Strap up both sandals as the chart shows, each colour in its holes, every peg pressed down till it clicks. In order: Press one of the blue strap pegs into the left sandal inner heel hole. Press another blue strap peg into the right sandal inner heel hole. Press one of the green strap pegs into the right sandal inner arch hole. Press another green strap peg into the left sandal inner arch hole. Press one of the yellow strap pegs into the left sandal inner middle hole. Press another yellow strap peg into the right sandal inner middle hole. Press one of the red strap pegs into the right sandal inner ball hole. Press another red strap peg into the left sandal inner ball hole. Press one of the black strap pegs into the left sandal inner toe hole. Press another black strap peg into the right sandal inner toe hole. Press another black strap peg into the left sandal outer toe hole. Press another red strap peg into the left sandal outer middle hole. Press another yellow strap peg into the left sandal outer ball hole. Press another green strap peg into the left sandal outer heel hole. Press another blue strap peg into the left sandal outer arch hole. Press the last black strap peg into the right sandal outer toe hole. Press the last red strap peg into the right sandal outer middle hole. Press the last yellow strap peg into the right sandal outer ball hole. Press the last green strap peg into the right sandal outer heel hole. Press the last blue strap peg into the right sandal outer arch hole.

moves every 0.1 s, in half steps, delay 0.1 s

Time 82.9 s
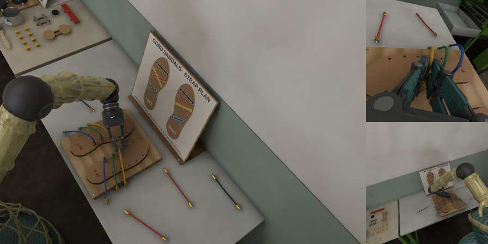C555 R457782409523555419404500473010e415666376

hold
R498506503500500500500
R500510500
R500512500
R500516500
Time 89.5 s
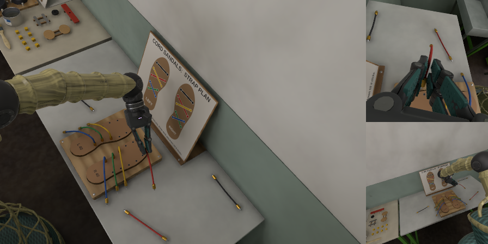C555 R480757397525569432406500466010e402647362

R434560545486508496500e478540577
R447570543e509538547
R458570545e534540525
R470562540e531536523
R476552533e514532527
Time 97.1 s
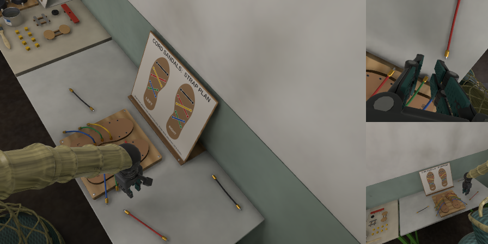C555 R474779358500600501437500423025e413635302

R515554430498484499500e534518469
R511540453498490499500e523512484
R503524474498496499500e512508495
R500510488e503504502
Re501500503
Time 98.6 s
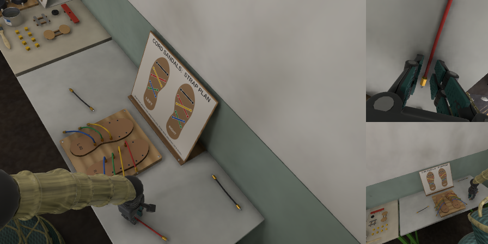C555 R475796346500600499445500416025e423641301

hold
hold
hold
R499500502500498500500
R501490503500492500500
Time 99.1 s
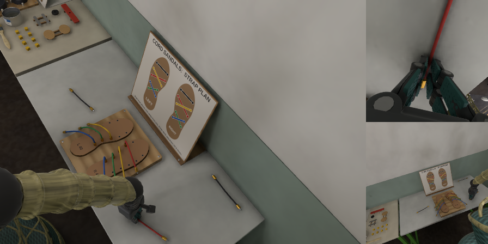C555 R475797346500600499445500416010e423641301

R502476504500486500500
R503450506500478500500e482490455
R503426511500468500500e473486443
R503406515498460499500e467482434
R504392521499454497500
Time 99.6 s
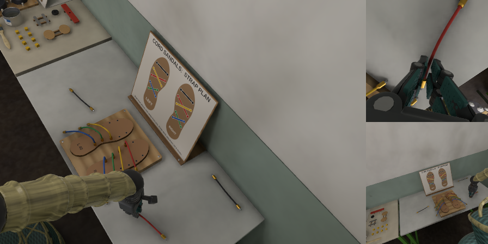C555 R476781348501600499468500405010e417638289

R502388529499444497500
R495390536499436495500e474494438
R486398552500432488500e476496449
R477406567502430485500e479498460
R467416580506430482500e482500467
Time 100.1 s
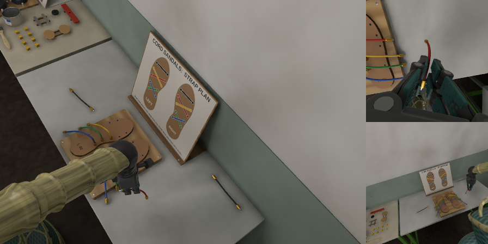C555 R474753360509600502527499404010e409635274

R460428588509430480500e491504467
R457442593515430479500e507512469
R454458598518430481500e526520471
R452476602521430484500e546532476
R453488604521430487500e565544485
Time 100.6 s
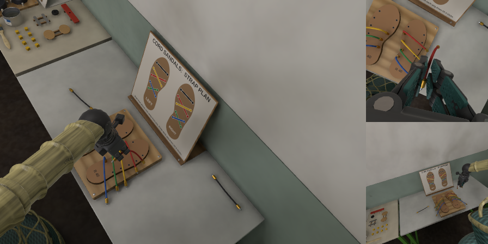C555 R462739386519595524581499441010e413639268

R454496605524430491500
R454498605526430495500
R456500602527432497500
R459504599528432500500e596578519
R461514595526432503500e584568538
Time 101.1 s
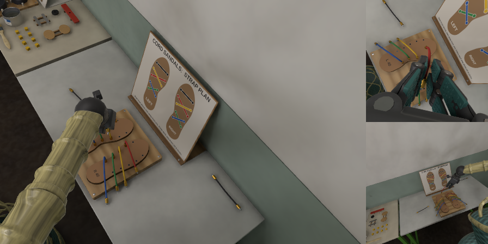C555 R450738414500586551600499502010e435655270

R464522593526432506500e580568554
R465532591525436508500e585578564
R467544587523438511500e587588574
R470552580522444513500e575588581
R475558571520450517500e561580582
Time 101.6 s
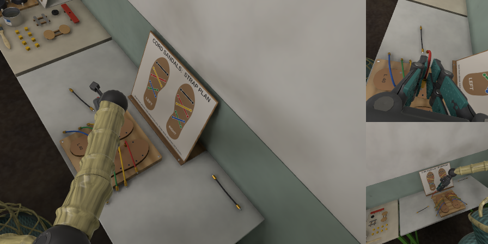C555 R441747437461573556582499557010e456674289

R486560547515458514500e548570572
R503564523510466511500e543572549
R518568492507474509500e540572519
R532572470504482505500e534564494
R536570458502490501500e525552477
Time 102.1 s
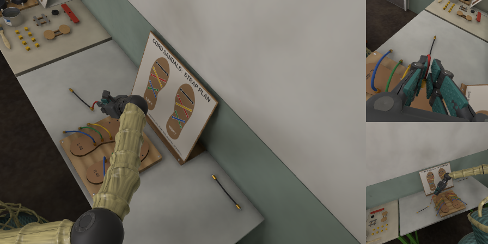C555 R443764441439564547561499579010e467693299

R534566457498496499500
R526556464498498499500
R519546472
R514534480
R509522489
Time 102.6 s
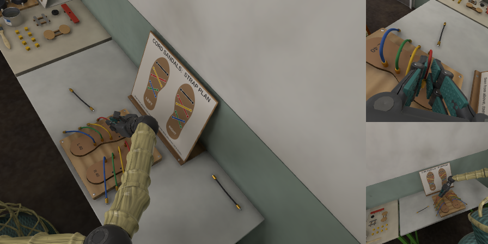C555 R450778432438564546559499581010e470701293

R503510495
hold
hold
hold
R504504498506500510500
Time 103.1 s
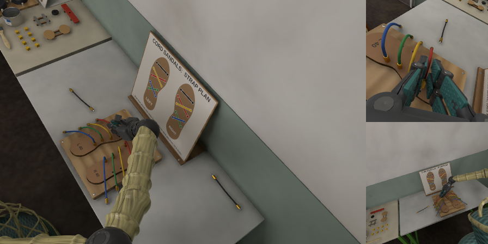C555 R450779431438564546559500581010e470702293

R507508495510500518500
R507512495509500512500
R502510501504500505500
R496508502
R497506501
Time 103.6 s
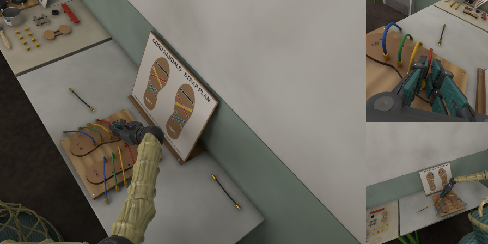C555 R451782430433556549559500581010e473710290

R501506498
R504504498
R506504497
R509504493
R512502491
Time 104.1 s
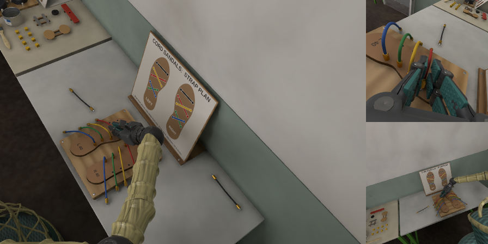C555 R451782430433555549559500581010e473711290

R513502489
R515502490
R512504491
R511504493
hold
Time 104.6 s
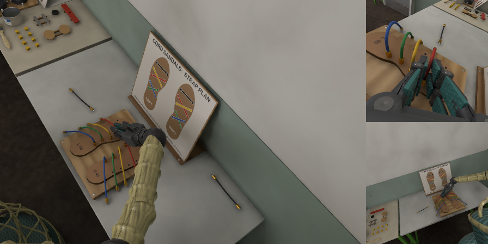C555 R454782428433555549559500581011e473711288

hold
hold
hold
R500506500
R499510502500500500500
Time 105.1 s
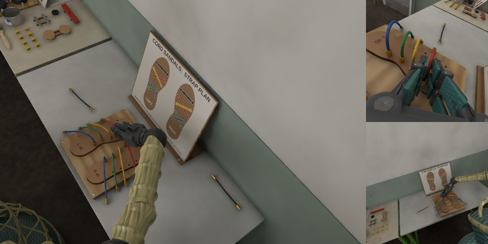C555 R454782428433555549559500581010e473711288

R499512502
R499516502
R499520502
R499524502
R499522502
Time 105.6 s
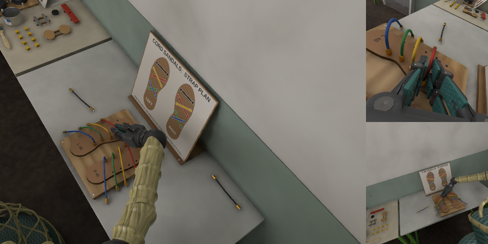C555 R454783428433555549559500581010e474712289

hold
R499516502
R499512502
hold
hold
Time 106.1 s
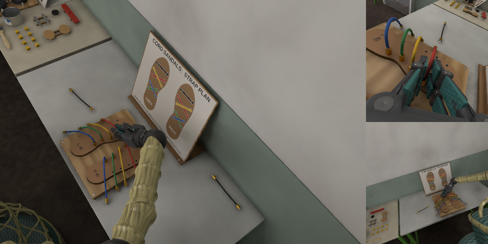C555 R454783428433555549559500581010e473712289

R502500501
hold
hold
hold
R500500500500500500500
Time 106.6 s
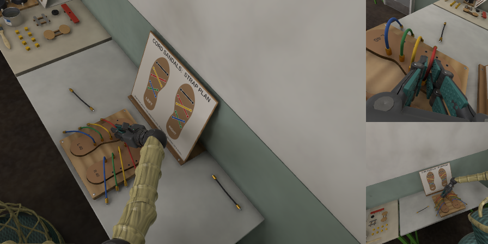C555 R454783428433555549559501581010e473712289

hold
hold
hold
hold
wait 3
R500500500500500500514
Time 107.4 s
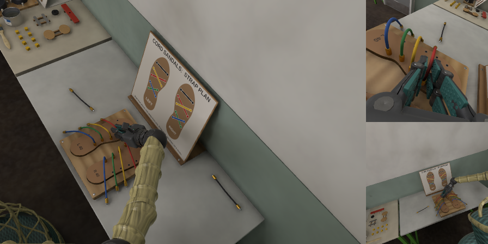C555 R454783428433555549559501581010e474712289

hold
hold
hold
hold
R504498498
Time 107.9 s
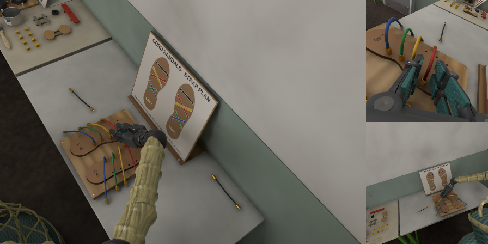C555 R454783428433555549559501581025e474712289

R512492491501500498500
R523476484
R532458477499500497500
R525440485492502490500
R509428501484502479500
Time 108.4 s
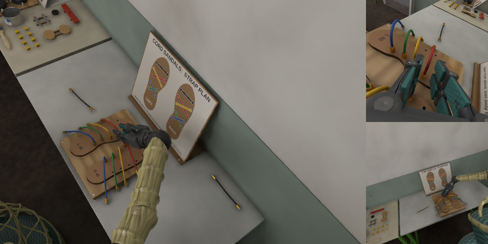C555 R460777424434557549560500580025e471706285

R474432529474502466500
R446446556466502455500e436356593
R425468577460504449500e436378620
R414490587459506448500e440412638
R411510589460506449500e442440654
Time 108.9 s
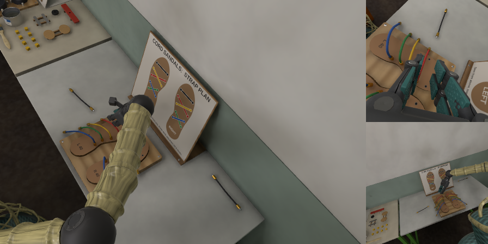C555 R449764436462588530562500579025e457676309

R410522591461504452500e443466664
R411536589468504460500e437480667
R416552585476506470500e425482660
R426562575484506479500e432496636
R434568566493504489500
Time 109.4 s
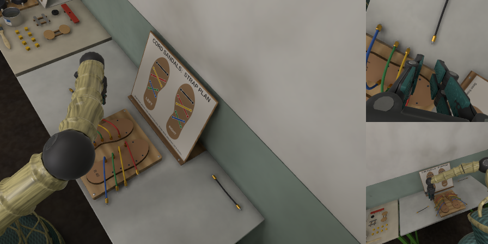C555 R427773459497600502566500575025e440670351

R446566552
R460556541500502500500
R469542528
R480526518
R490512508
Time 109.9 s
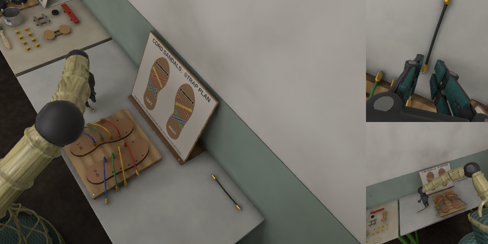C555 R415787471500600499567500574025e434676367

hold
hold
R498516499502502501500
R498530499502504501500
R498536499e507516509
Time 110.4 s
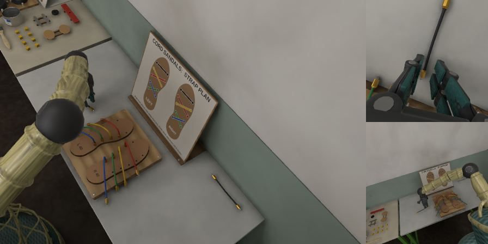C555 R415791472500600500568500573025e434677368

R499532502500502500500e507516509
R499524502e503512506
R500514500500500500475e502506504
Re502502501
hold
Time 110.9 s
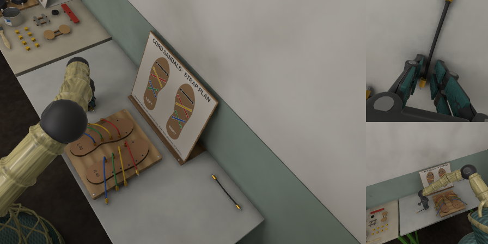C555 R415797472500600500569500572015e435680370

R498500499
hold
R500488500
R502472501502500501500
R505446499506500506500
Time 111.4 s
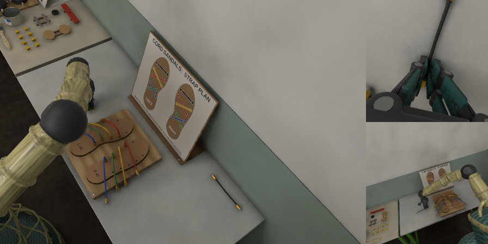C555 R415795472500600500569500572010e435678368

R509422496510498511500e528484444
R517396494518498517500e546490421
R526386492523498525500e557496403
R542396480527498532500e557496390
R559416467532496537500e565510378
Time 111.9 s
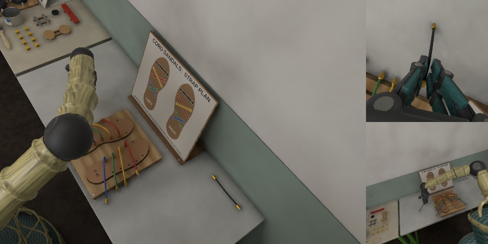C555 R419771470485598515568499573010e446675346

R573440450538496543500e575534363
R587462435540496547500e579554354
R592486426536498545500e583588358
R589506427532498540500e581618369
R580532435525498529500
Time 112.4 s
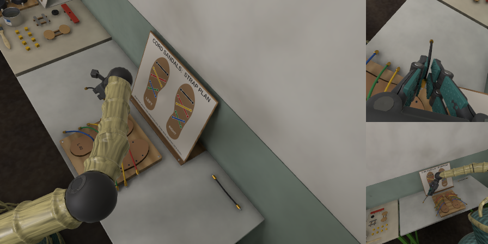C555 R440759455450575544566500575010e466692310

R567550442515498518500
R548560449
R538564455
R528558461
R521548468
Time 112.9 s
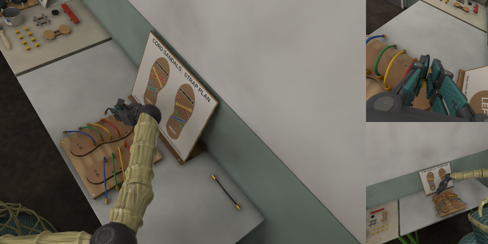C555 R455773440442564550565500576010e473709295

R514534480500500500500
R506520490
R500508496
hold
R500500500
